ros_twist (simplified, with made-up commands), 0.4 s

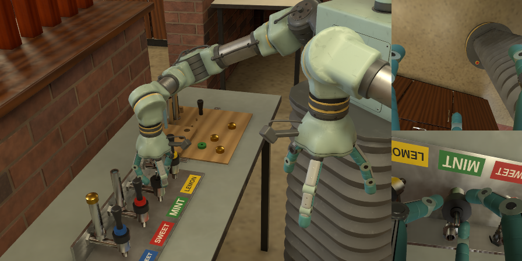R 483 -313 91, 0 0 -100, 93 36 0, 43, tips 0 -30 146, 29 5 145, -18 24 146. L 399 214 354, 0 0 -100, 0 -100 0, 142, tips 0 82 147, 71 -41 147, -71 -41 147. Base. Camera 862 664 849, -40 -76 -51, -87 50 -6

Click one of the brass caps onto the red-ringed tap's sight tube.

right_twist: {linear: {x: -0.001, y: 0.000, z: 0.083}, angular: {x: 0.00, y: 0.00, z: 0.00}}
right_gripper: {position: 0.055}
right_thumb: {thumb_x: 0.000, thumb_y: -0.002, thumb_z: 0.000}
right_index: {index_x: -0.003, index_y: 0.016, index_z: 0.003}
right_middle: {middle_x: -0.010, middle_y: -0.017, middle_z: 0.003}
left_twist: {linear: {x: 0.000, y: 0.001, z: 0.000}, angular: {x: 0.00, y: 0.00, z: 0.00}}
left_gripper: {position: 0.142}
left_thumb: {thumb_x: 0.000, thumb_y: 0.000, thumb_z: 0.000}
left_index: {index_x: 0.000, index_y: 0.000, index_z: 0.000}
left_middle: {middle_x: 0.000, middle_y: 0.000, middle_z: 0.000}
cmd_vel: {linear: {x: 0.000, y: 0.000}, angular: {z: 0.000}}
